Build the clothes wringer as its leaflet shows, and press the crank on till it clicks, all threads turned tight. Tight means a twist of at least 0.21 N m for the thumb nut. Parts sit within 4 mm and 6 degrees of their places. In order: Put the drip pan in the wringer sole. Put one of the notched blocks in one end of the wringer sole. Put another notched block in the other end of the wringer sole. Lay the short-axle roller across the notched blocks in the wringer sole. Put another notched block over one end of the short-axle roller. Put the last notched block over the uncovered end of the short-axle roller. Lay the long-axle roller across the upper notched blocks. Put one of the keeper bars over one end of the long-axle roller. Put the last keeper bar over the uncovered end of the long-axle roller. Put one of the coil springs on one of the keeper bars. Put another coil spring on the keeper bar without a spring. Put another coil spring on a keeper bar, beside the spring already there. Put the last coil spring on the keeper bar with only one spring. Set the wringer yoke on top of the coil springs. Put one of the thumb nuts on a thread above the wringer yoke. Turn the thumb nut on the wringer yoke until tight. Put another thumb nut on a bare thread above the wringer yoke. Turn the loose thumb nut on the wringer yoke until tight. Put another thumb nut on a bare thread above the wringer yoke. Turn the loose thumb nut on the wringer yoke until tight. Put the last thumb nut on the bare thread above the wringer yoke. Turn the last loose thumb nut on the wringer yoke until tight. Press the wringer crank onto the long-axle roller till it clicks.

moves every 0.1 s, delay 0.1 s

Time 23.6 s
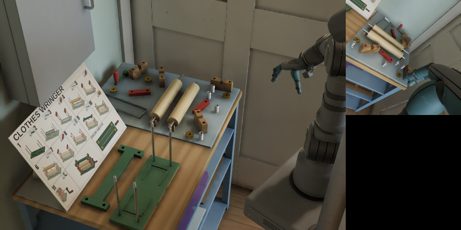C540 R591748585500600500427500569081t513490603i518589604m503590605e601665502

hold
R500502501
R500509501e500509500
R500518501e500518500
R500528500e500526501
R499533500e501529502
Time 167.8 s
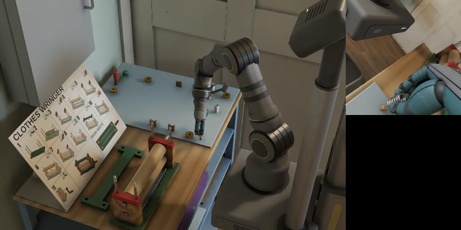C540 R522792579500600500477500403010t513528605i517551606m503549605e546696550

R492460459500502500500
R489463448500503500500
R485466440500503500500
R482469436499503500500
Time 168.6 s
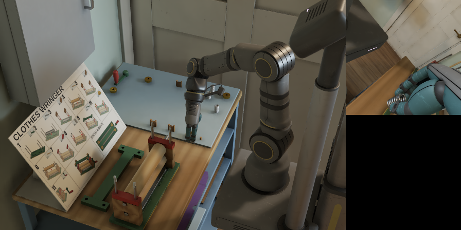C540 R513771547500600501471501404010t512528605i518551606m503549605e564685527

R468472437499504500500
R465472438
R463472439499504500500
R461472440
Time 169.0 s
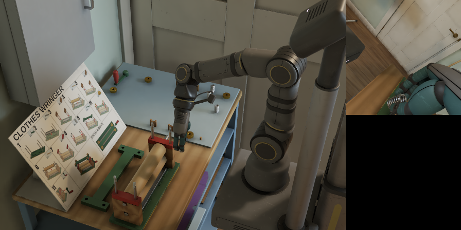C540 R503763528501600501468501405010t512528605i518551606m503549605e572684521

R458473441499503501500
R456473442499503501500
R454474444499504501500
R453477445
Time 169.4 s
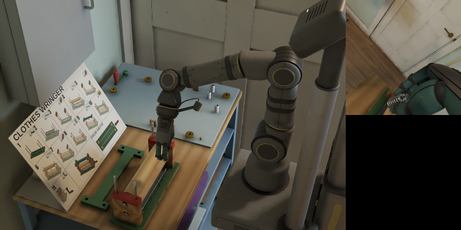C540 R491754510501600501465501406010t512528605i518551606m503549605e571684520

R453481448499503501500
R457488454499503501500t502507498
R462495462
R472502472
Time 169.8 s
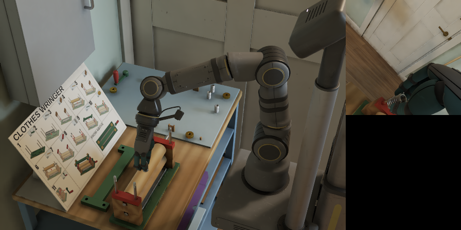C540 R478749495501600501462501407010t512528605i518551606m503549605e562685521

R480506482499501501500
R489506491
hold
R498501499
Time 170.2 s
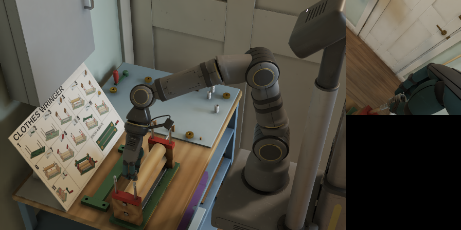C540 R472750489500600500461500408010t513528605i518551606m503549605e555686522

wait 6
R500499502
hold
hold
hold
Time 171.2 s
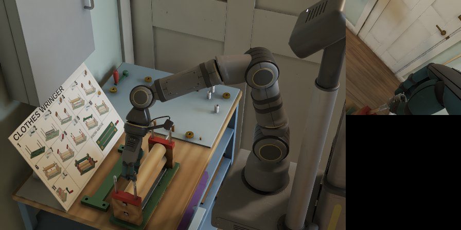C540 R471751489500600500461500408010t513528605i518551606m503549605e555686522

Rt500506499
hold
hold
R500503501
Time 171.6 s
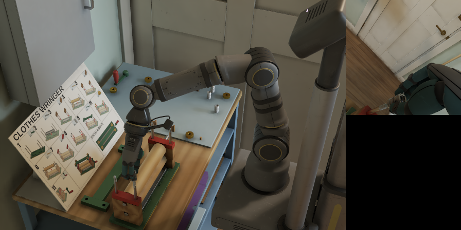C540 R471751489500600500461500408010t512527605i518551605m503549605e555686522

R500507502499501500500
R500511502
R500513502
R500510501
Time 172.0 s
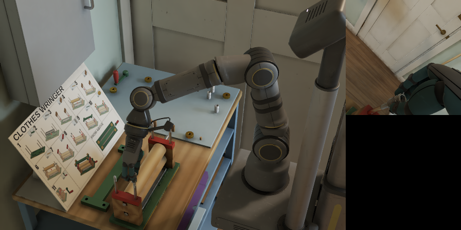C540 R471753489500600499460499408010t512527605i518551605m503549605e554686522

hold
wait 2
R500500501
hold
R500500501
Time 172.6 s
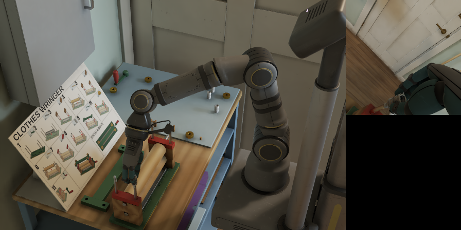C540 R471755489500600499460499408010t512527605i518551605m503549605e554686522

R500502501
R500505501
R500511501
R500517501
R500526500
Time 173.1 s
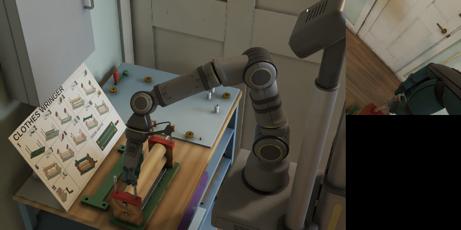C540 R471757489500600499460499408010t512527605i518551605m503549605e553686522

R500531500
R500533500
R500530501
R500522501
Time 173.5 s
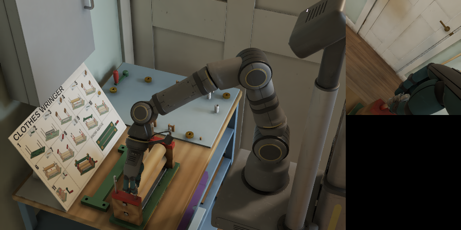C540 R471766489500600499460499408010t512527605i518551605m503549605e550687523

R500514501
R500507501
hold
hold
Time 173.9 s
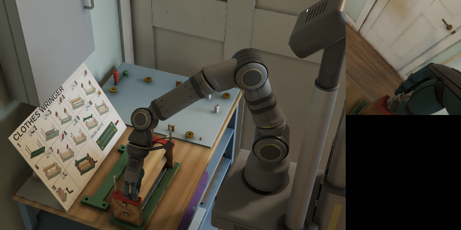C540 R471771489500600499460499408010t512527605i518551605m503549605e548688523

hold
Rt500504499i500498499m500499500
R500499501t500499500i500499500m500499500
R500496501i500501500m500501500
R500491501t500498500i500502500m500502500
R500480502t500498500i500503500m500503500
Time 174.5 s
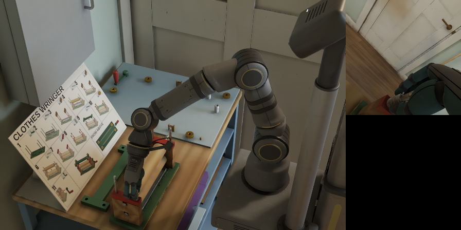C540 R471770489500600499460499408012t512526605i518552606m503550606e548688523

R501469504t500497500i500503500m500503500
R502458510t500493500i500508500m500508500
R504453519500501500500t500493499m500508500
R508456533500502499500i500504500
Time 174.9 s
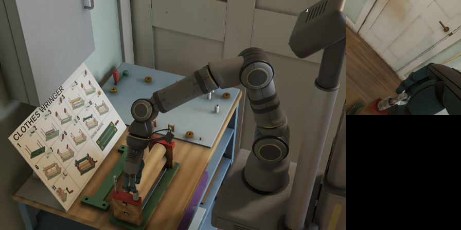C540 R472761491500600499460499408023t512521605i518558606m503556606e551687523

R511464546500503499500t501498499
R516476559500504499500
R518487568500505500500
R521495573500505500500
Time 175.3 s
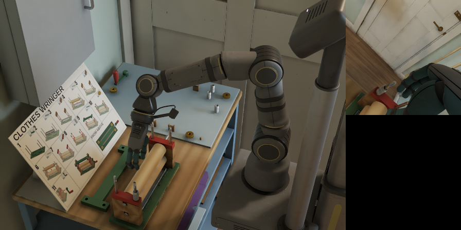C540 R475751504500600499457499410029t513518604i518560606m503560606e558685523

R523499575500505500500
R526501575500505499500
R528501575500505499500
R529502574501505499500
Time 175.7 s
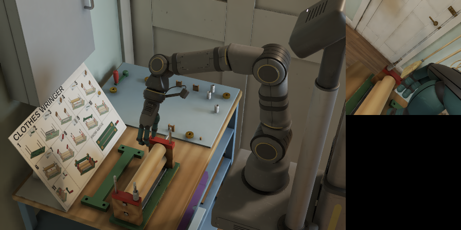C540 R482750526499600499452499412029t513518604i518560606m503560606e563685524

R530504573501506499500
R531509572501506500500
R532514570500506500500
R533520568500505500500
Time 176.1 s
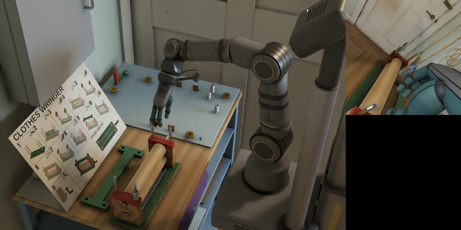C540 R491751549499600499447499415029t513518604i518560606m503560606e563685526

R534525566500505499500
R535529564501505499500
R536532563501505499500
R537533561501505500500
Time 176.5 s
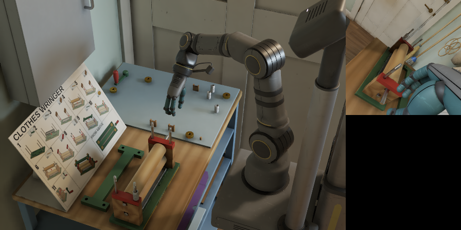C540 R502759569500600499443499418029t513518604i518560606m503560606e559686533

R538533560500505500500
R539533560501505500500
R541533560501505499500
R542533558501505499500
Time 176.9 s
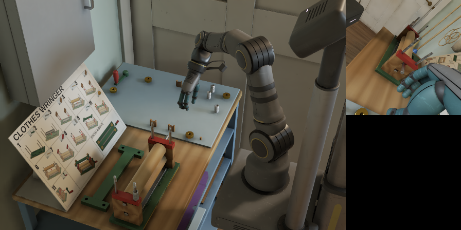C540 R513769587499600499438499421029t513518604i518560606m503560606e554690543

R543533557500505500500
R543534556500505500500
R543535553501505500500
R539536547501504500500
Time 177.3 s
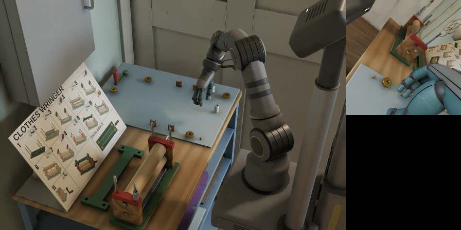C540 R526779605499600499434499425029t513518604i518560606m503560606e552697556

R534534539501503500500
R525529529
R517523519501502499500
R509515510
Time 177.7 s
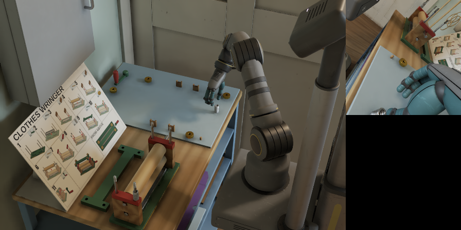C540 R537789616499600499432499427029t513518604i518560606m503560606e553707568

hold
R501503502
R500501501500500500500
hold
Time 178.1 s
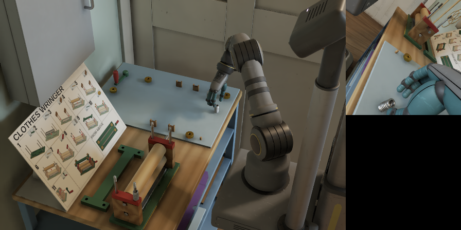C540 R538792618500600500431500427029t513518604i518560606m503560606e554709570

hold
R499502500t500503500i500498500m500498500
R499505499t500504499i500497499m500498499
R499511499t500502500i500498500m500498500
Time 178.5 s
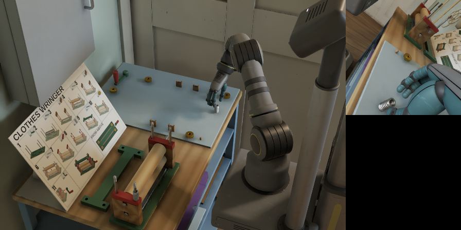C540 R538793618500600500431500427027t513519604i518559606m503559606e554709571

R500515499t500502500i500498500m500499500
R500517500t500503500i500497500m500499500
R500515500t499500500i500499500
Ri500501500
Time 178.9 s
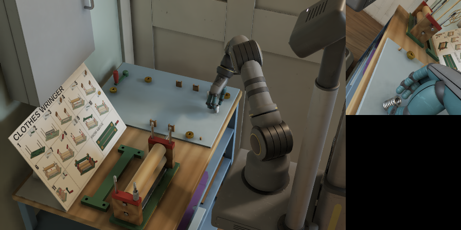C540 R538797618500600499431499427022t513522604i518556605m503558605e554711572

hold
Rt500499500
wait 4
R500500499
hold
hold
R499500500
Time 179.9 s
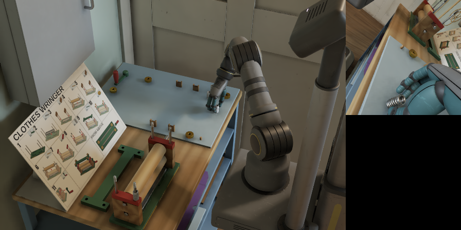C540 R539799618500600500431500427024t512521604i518557605m503557605e553712572

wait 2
Rt500504500i500495500m500495500
hold
Ri500495500m500495500
Rt500503500i500494500m500495500
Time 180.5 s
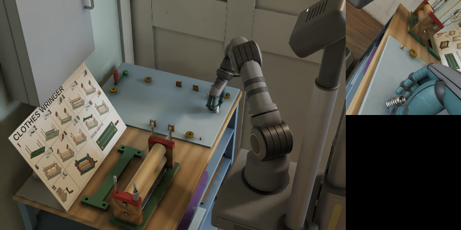C540 R538799618500600500431500427017t513524604i518553605m503553605e553712572

Rt500503500i500495500m500495500
Ri500494500m500495500
Rt500498500i500500499m500495500
Rt500501500i500497499m500499500
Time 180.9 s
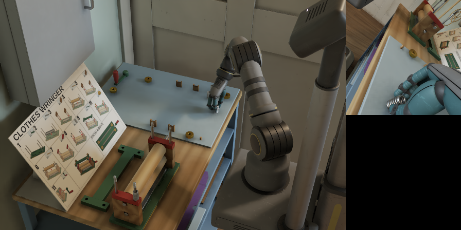C540 R538799618500600500431500427011t512525604i518549606m503548606e553712572

Rt501506499i500496499m500500499
Rt501506499i500497499
Ri499497499m500499499
hold
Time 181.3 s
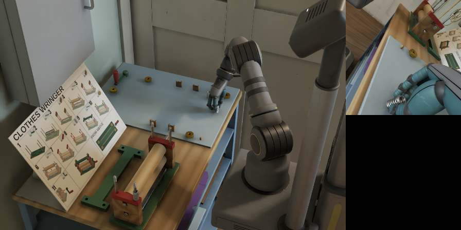C540 R538799618500600500431500427010t513526604i518548605m503548605e553712572

R500497500t500504499
R500493500i500496499e497497497
R500485499
R498477498
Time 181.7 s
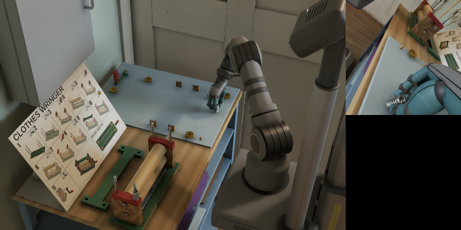C540 R538798618500600500431500427010t513526604i518548606m503548605e553712572

R495468493
R491462486500501500500
R485458474500502500500
R479457464500503500500
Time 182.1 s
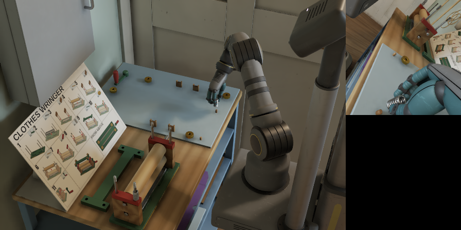C540 R537789616500600500431500428010t512526604i518548606m503548605e553707569

R473459454500503500500
R468461447499503500500t500505499
R466464443499503500500
R465465441499504500500
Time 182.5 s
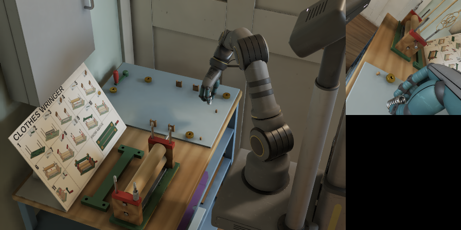C540 R529776602500600500429500430010t512526604i518548606m503548605e554696555

R465466440499504500500t501505499
R465466440499504500500
R464466440499504500500
R464466440499504500500
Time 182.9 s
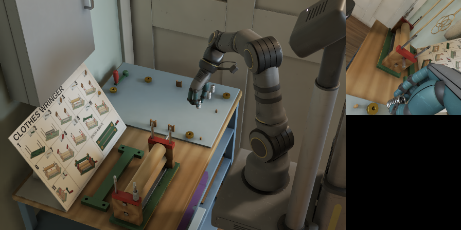C540 R518766584500600500426500433010t512526604i518548606m503548605e559687539

R464466440500504501500
R465466441500504501500
R466468441500504501500
R467472443499504500500
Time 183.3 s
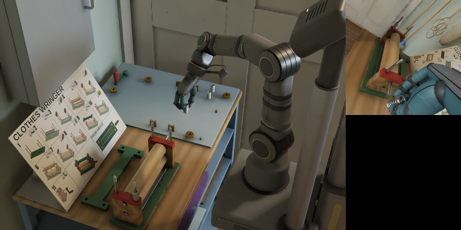C540 R507755566500600501423500436010t512526604i518548606m503548605e568684526

R470481449
R474489457499503500500
R481498469
R487503479
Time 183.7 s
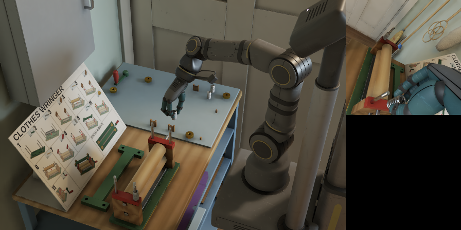C540 R498749550500600500421500439010t512526604i518548606m503548605e574684519

R493504489
hold
hold
hold
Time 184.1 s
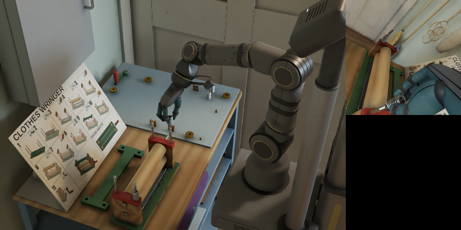C540 R496750546500600500420500440010t512526604i518548606m503548605e575684518

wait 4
R499500502
hold
hold
hold
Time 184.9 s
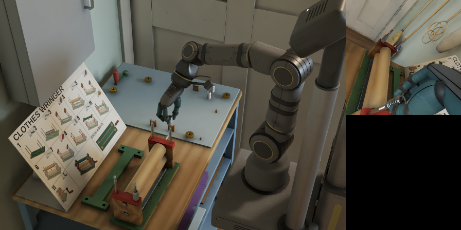C540 R496751546500600500420500440010t512526604i518548606m503548605e574684518

hold
R500502500500501499500
R500504500500501498500
R500506499
R499507500
R499509500500500499500
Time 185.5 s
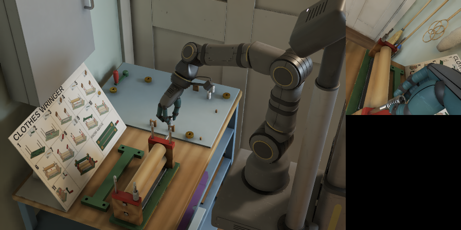C540 R496751546501600500420501440010t512526604i518548606m503548605e574684519

R499510501
hold
hold
R500502500
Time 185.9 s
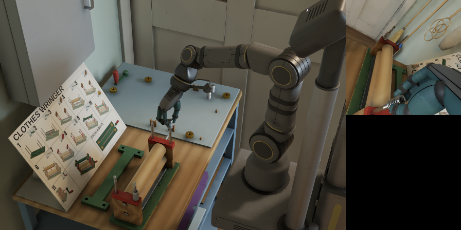C540 R496754546502600500420502440010t512526604i518548606m503548605e573684519

hold
R500500500
hold
R500500501
R500502501
R500505501
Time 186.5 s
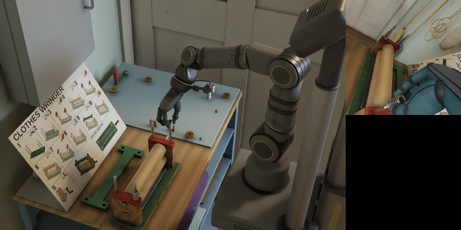C540 R496755546502600500420502440010t512526604i518548606m503548605e573684519

R500511501
R499518500
R499526500
R500532500
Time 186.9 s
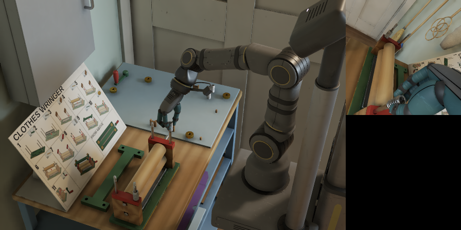C540 R496757546502600500420501440010t512526604i518548606m503548605e572684520

R500533501
R500530501
R500522501
R500515500
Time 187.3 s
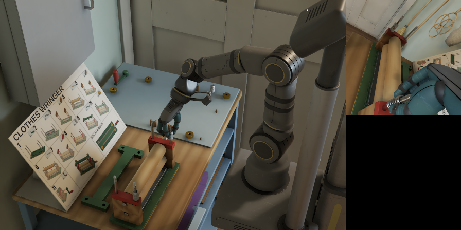C540 R496767546502600500420502440010t512526604i518548606m503548605e569684522

hold
hold
hold
hold
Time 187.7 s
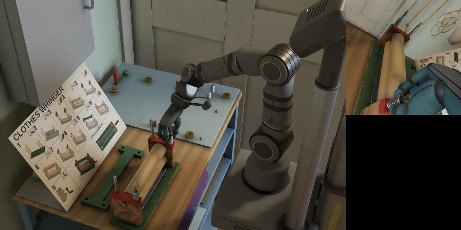C540 R496771546502600500420502440010t512526604i518548606m503548605e568684523

hold
Rt500504499i500497499m500499500
R499499501t500501500i500499500m500499500
R499496501t500499500i500501500m500501500
R500492501t500499500i500502500m500502500
R500484500t500498500i500502500m500502500
R500476501t500497500i500503500m500503500
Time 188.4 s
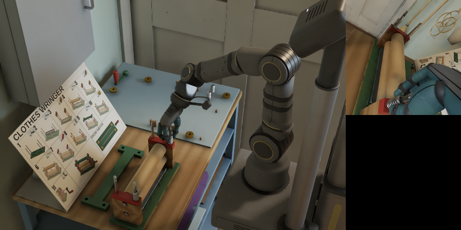C540 R496770546502600500420502440012t512525605i518549606m503549605e568684523

R500467503t500494500i500507500m500507500
R502461507t500493500i500510500m500510500
R505461515499502500500t501496500
R510466525499505500500t501499500
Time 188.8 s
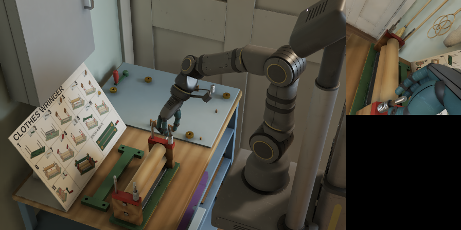C540 R496761547502600500420501440024t512519605i518556606m503556605e571684521

R515479539499507500500
R519492550500510500500
R522507558500511500500
R524518563500512500500
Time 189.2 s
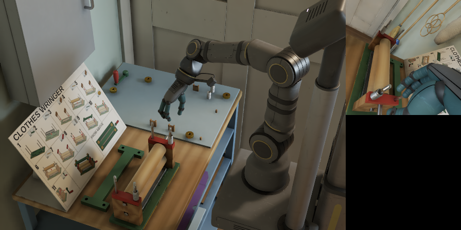C540 R499753556501600499416501445030t513518605i518561606m503560605e572684521

R525525565500512500500
R525527566501512500500
R525528566501513500500
R526529566501513500500
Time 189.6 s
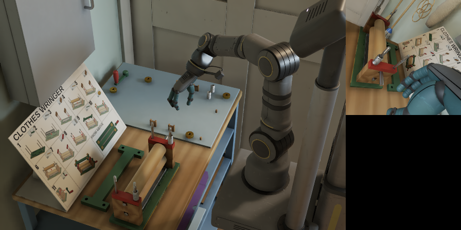C540 R507759575501600498410500456030t513518605i518561606m503560605e566685528

R526529566501513500500
R526530566501513500500
R526529566501513500500
R526529566501513500500
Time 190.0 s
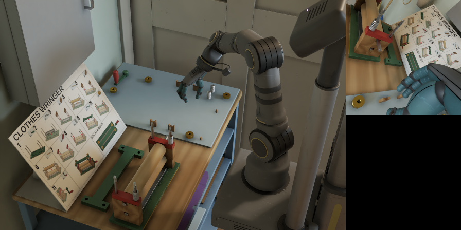C540 R515768595501600499405500469030t513518605i518561606m503560605e559688540

R525529566501512500500
R525529566501512501500
R524531565501512501500
R524532563501512501500
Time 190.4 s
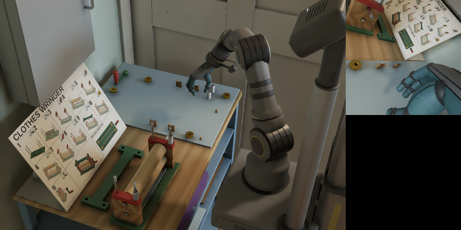C540 R523777615500600499402500481030t513518605i518561606m503560605e554695554

R521533556501511500500
R518531547501510500500
R512527534501507500500
R508522522501505500500
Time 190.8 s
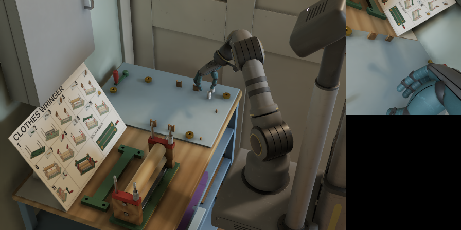C540 R530787633500600499400500493030t513518605i518561606m503560605e554706568

R504514512
hold
hold
hold
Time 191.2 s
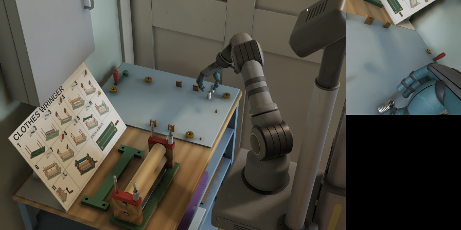C540 R532792639500600499400500497030t513518605i518561606m503560605e555712573

hold
hold
hold
hold
R499499499
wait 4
